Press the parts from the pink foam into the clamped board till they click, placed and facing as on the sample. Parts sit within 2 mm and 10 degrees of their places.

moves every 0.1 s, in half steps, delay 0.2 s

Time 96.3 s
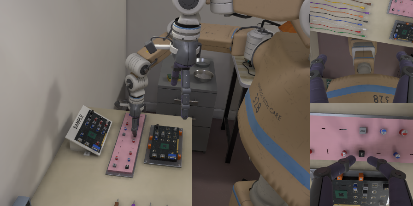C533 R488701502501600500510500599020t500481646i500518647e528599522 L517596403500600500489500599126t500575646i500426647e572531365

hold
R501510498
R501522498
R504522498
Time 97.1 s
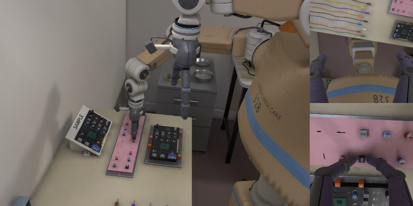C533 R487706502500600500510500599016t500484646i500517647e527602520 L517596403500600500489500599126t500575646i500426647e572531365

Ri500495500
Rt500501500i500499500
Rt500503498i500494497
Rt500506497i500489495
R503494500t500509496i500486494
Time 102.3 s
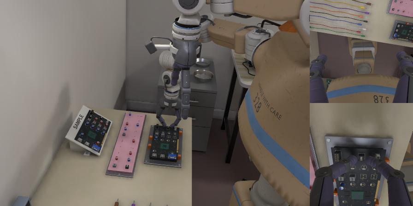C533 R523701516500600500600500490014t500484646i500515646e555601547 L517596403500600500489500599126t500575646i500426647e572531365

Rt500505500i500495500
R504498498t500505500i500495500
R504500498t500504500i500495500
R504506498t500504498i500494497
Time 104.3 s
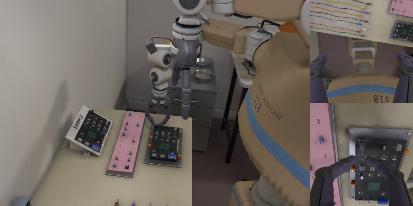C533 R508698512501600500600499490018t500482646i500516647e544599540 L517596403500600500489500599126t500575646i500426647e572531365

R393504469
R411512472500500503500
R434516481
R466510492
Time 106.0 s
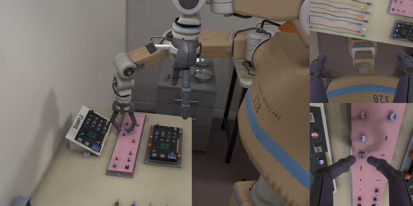C533 R475702504500600500599500490020t500481646i500518647e523606509 L517596403500600500489500599126t500575646i500426647e572531365

R504504498
Rt500505500i500495500
Rt500505500i500495500
Rt500505500i500495500
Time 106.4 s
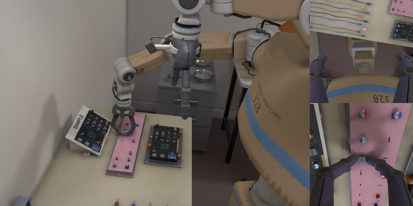C533 R475706504500600500599500490014t500485646i500515647e523608507 L517596403500600500489500599126t500575646i500426647e572531365

Rt500501499i500497499
Rt500504498i500492497
Rt500508496i500487494
R504494498t500509496i500486494
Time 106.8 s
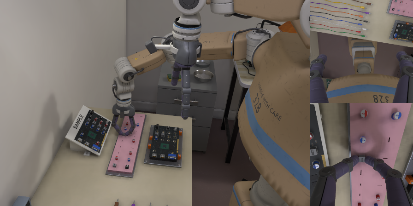C533 R475706504500600500599500490009t500488647i500513647e523608507 L517596403500600500489500599126t500575646i500426647e572531365

R504476498t500510496
R507458498500504500500
R518456496500522500500
R532464497500546500500i500486494
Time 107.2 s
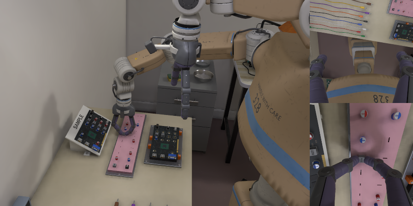C533 R475704504500600500599500490007t500488646i500512646e523607508 L517596403500600500489500599126t500575646i500426647e572531365

R550478497500576500500
R565490497500598500500e531504559
R571496496500606500500
R569496495498608499500
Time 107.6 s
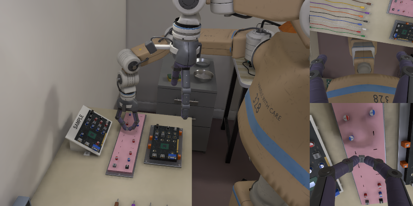C533 R481698503500600500592500460007t500489646i500512646e527604518 L517596403500600500489500599126t500575646i500426647e572531365

R569496495498612499500
R566498495498610499500
R568498496498612499500e530500533
R568496496498610499500e527496528
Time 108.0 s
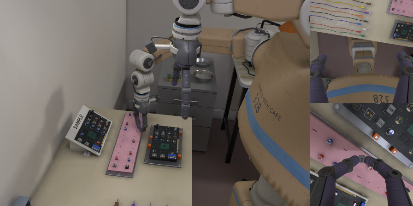C533 R493698503499600500548500412007t500489646i500512646e535606530 L517596403500600500489500599126t500575646i500426647e572531365

R569496495498612499500e529500527
R569498495498612499500e531506526
R568498496498610499500
R569496495500612497500
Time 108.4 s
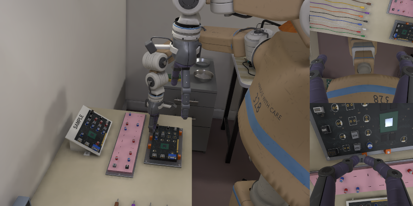C533 R508698503499600500462500408007t500489646i500512646e542606537 L517596403500600500489500599126t500575646i500426647e572531365

R568498496500610497500
R566498495500610500500
R554500495500590500500
R541502496500566500500
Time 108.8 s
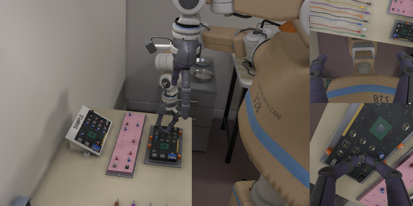C533 R522698502500600500408500461007t500489646i500512646e549608542 L517596403500600500489500599126t500575646i500426647e572531365

R522508497500536500500
R510514497
R503514500
R501510498
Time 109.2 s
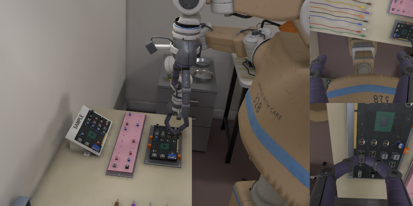C533 R530699502499600500400499509007t500489646i500512646e552609544 L517596403500600500489500599126t500575646i500426647e572531365

R501504498
R501500498500500500500
R503500500
hold
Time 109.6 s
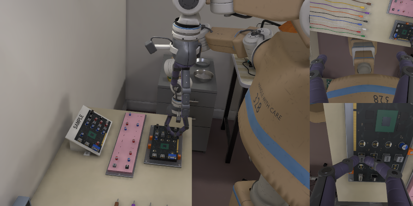C533 R530702502500600500401500510007t500489646i500512646e552610544 L517596403500600500489500599126t500575646i500426647e572531365

hold
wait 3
R500496497
hold
hold
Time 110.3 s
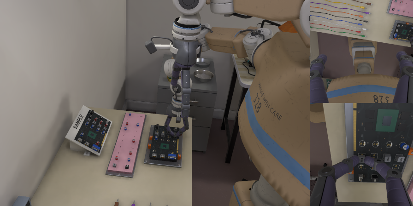C533 R530702502500600500401500510007t500489646i500512646e553610544 L517596403500600500489500599126t500575646i500426647e572531365

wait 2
R504498501
hold
R504498498
R502502497
R502504497
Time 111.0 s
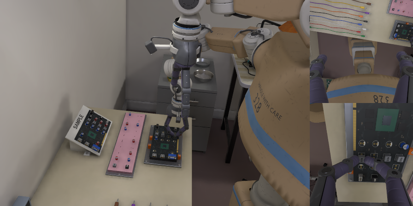C533 R530702502500600500401500510007t500489646i500512646e553610544 L517596403500600500489500599126t500575646i500426647e572531365

hold
hold
hold
Rt500504498i500493497
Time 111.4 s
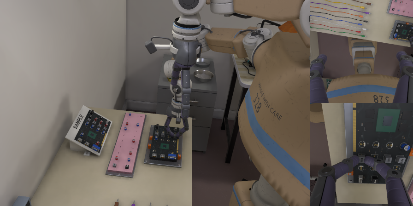C533 R530703502500600500401500510007t500489646i500512646e553611544 L517596403500600500489500599126t500575646i500426647e572531365

Rt500501500i500499500
Rt500498500i500502500
Rt500496500i500504500
hold
Ri500502500
Rt500499500
Rt500499500
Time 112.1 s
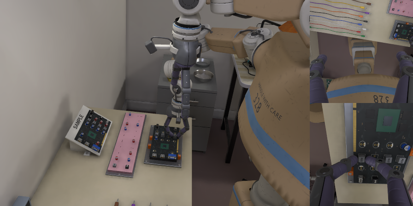C533 R530703502500600500401500510014t500485646i500515647e553611544 L517596403500600500489500599126t500575646i500426647e572531365

R501492498
R501480498
R501476498t500505500i500495500
R501484498
R500492497t500505500i500495500
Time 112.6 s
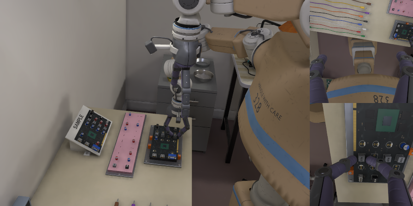C533 R530702502500600500401500510016t500483646i500516647e553610544 L517596403500600500489500599126t500575646i500426647e572531365

Rt500505500i500495500
R501498498t500505500i500495500
Rt500505500i500495500
R504504498t500502500
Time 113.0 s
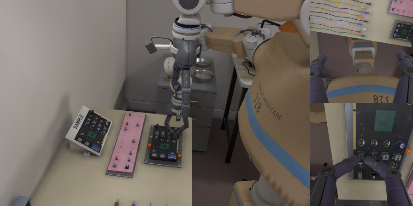C533 R530700502500600500401500510006t500489646i500511647e552609544 L517596403500600500489500599126t500575646i500426647e572531365

R504510498t500504498i500493497
R501514498t500510495i500484492
R501516498t500516492i500477487
R504518498i500476487
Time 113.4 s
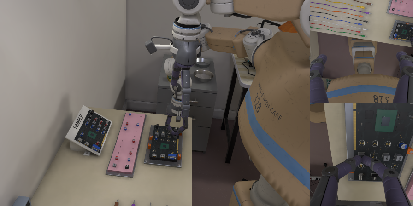C533 R530701502500600500401500510000t500493646i500507647e553610544 L517596403500600500489500599126t500575646i500426647e572531365

hold
hold
R504496498i500477488e496494499
R501478496500498500500t500510495i500483492
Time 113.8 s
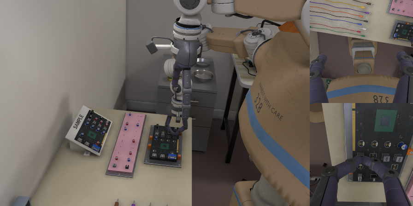C533 R530702502499600500401499510000t500494645i500507646e553610544 L517596403500600500489500599126t500575646i500426647e571531366

R485470484500486500500t500496499i500500498
R463470467500470500500t500487500i500511500e458490473
R438486446500450500500t500488501i500513501e429488448
R416494432500434500500e412480428
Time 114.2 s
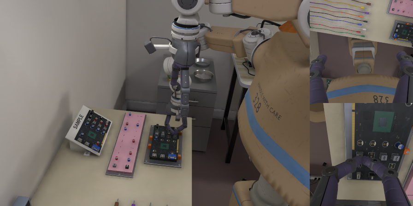C533 R528699501500600500400500506000t500493645i500506646e551609543 L517596404500600500489500599126t500575646i500426647e572531365

R406496429500428500500e413478416
R406494429500428500500e425484413
R406496426502426501500e431490403
R407496424500428503500
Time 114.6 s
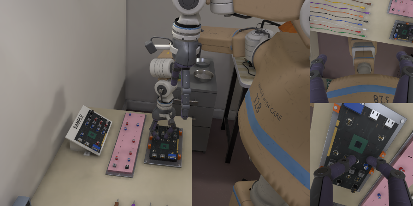C533 R513698489501600500406500465019t500482646i500518647e535605530 L517596403500600500489500599126t500575646i500426647e572531365

R407496424499426502500
R406498426499426502500
R407502427500428503500
R410506430502430501500
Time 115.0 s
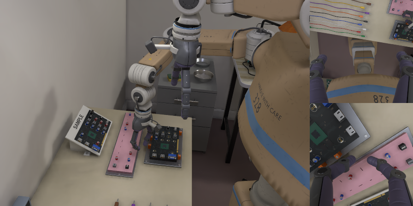C533 R493698473501600500436500423020t500481646i500518647e523603509 L517596403500600500489500599126t500575646i500426647e572531365

R425512443502440501500e496518339
R444516458500456503500e517538352
R468508476499476504500e519536409
R488498489499490504500e513522460
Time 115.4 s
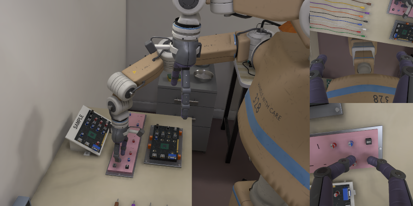C533 R475700460502600500479501402020t500481646i500518647e518605479 L517596403500600500489500599126t500575646i500426647e572531366

hold
hold
hold
hold
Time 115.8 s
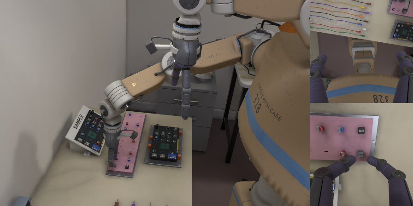C533 R470701456500600500490500400020t500481646i500518647e521609468 L517596403500600500489500599126t500575646i500426647e572531366

R510510500
R510520500
R509520502
R506512502t500505500i500495500
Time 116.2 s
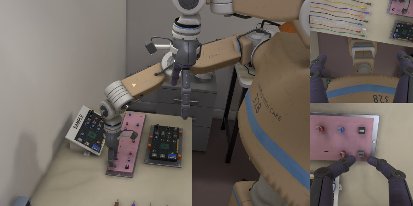C533 R470702456500600500490500401020t500481646i500518647e521610468 L517596403500600500489500599126t500575646i500426647e572531366

hold
Rt500505500i500495500
Rt500505500i500495500
Rt500505500i500495500
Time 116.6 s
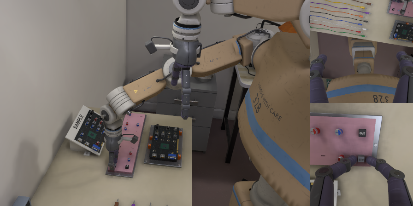C533 R470706457500600500490500401014t500485646i500515647e522613466 L517596403500600500489500599126t500575646i500426647e572531366

Rt500501500i500498500
Rt500504498i500493497
Rt500507496i500488494
R507494500t500509495i500486493
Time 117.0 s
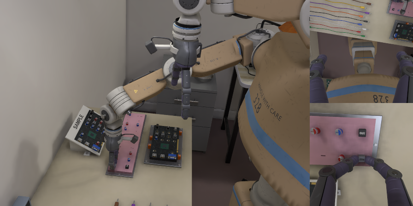C533 R470706457500600500490500401009t500488647i500513647e522613466 L517596403500600500489500599126t500575646i500426647e572531366

R507478500t500509496i500487494
R511462506i500487495
R527460518
R543464533e478452612
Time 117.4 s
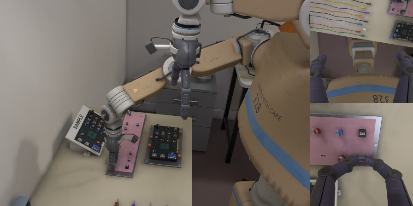C533 R470705457500600500490500401007t500488645i500512646e521612467 L517596403500600500489500599126t500575646i500426647e572531366

R565472554e490460636
R587486568e509476637
R602494577e526494638
R607498584e543502633
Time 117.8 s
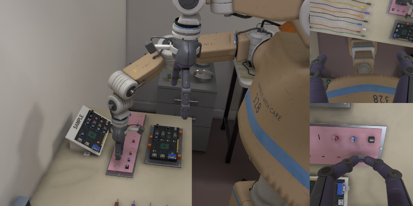C533 R477698463499600500490500401007t500488645i500512646e518602489 L517596403500600500489500599126t500575646i500426647e572531365

R608498586e551504619
R608500586e558500606
R608498586e568496602
R609500588e578496596
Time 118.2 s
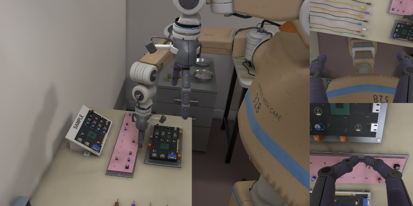C533 R497697480499600500490500401007t500488645i500512646e526601517 L517596403500600500489500599126t500575646i500426647e572531365

R594500574
R573502556
R545506534
R520514513
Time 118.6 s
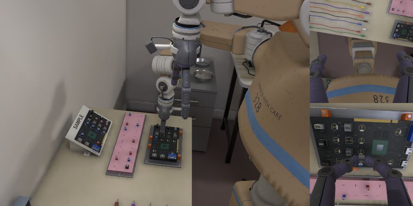C533 R516698496499600500490500401007t500488645i500512646e541600537 L517596403500600500489500599126t500575646i500426647e572531365

R506516502
R501512498
hold
R502500497
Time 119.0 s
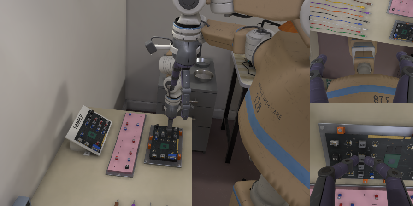C533 R523701503500600500490500401007t500488645i500512646e546601541 L517596403500600500489500599126t500575646i500426647e572531365

R502500497
hold
R501498498
hold
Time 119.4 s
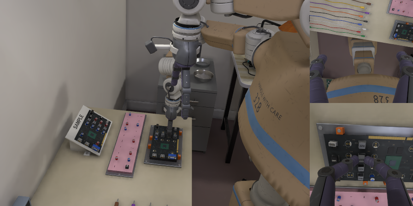C533 R524702503500600500490500401007t500488645i500512646e546602541 L517596403500600500489500599126t500575646i500426647e572531365

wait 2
R501498498
R501502498
R501504498
R503502500
hold
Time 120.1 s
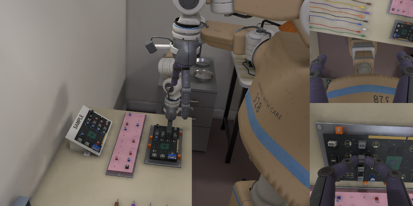C533 R523702503500600500490500401007t500488645i500512646e545602541 L517596403500600500489500599126t500575646i500426647e572531365

hold
hold
Rt500505498i500493497
Rt500499500i500499500
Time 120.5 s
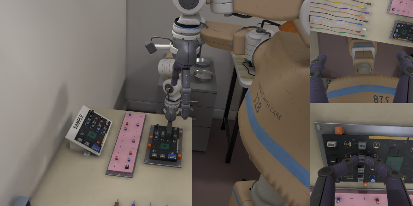C533 R523703503500600500490500401007t500488645i500512646e545603541 L517596403500600500489500599126t500575646i500426647e572531365

Rt500498500i500502500
Rt500497500i500503500
hold
hold
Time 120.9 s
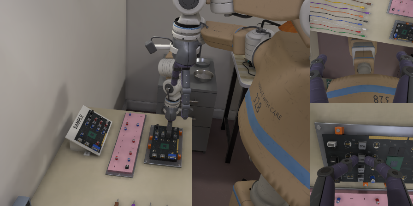C533 R523703503500600500490500401010t500486646i500513647e546603541 L517596403500600500489500599126t500575646i500426647e572531365

Rt500499500i500501500
Rt500499500i500501500
R502492497t500499500
R502480497t500499500i500501500
R501476498t500504500i500495500
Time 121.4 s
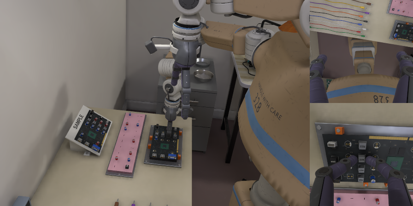C533 R523703503500600500490500401015t500484646i500516646e546603541 L517596403500600500489500599126t500575646i500426647e572531365

R501484498i500495500
R502492497t500504500
Rt500504500i500495500
Rt500504500i500495500
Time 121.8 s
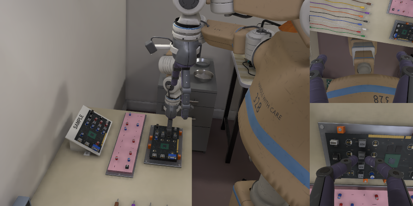C533 R523700503500600500490500401010t500487646i500513647e546601541 L517596403500600500489500599126t500575646i500426647e572531365

R503498500t500504500i500495500
R503504500t500504500i500495500
R504512498t500502500i500498500
R502514497t500504498i500493497
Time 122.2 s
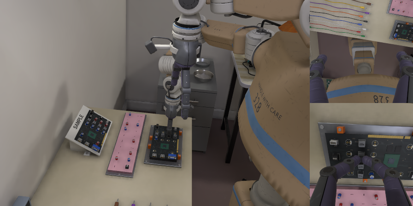C533 R523700503500600500490500401000t500491646i500508647e546601541 L517596403500600500489500599126t500575646i500426647e572531365

R503518500t500505498i500493497
R503518502t500510496i500487494
Rt500515493i500480490
Rt500516492i500478489
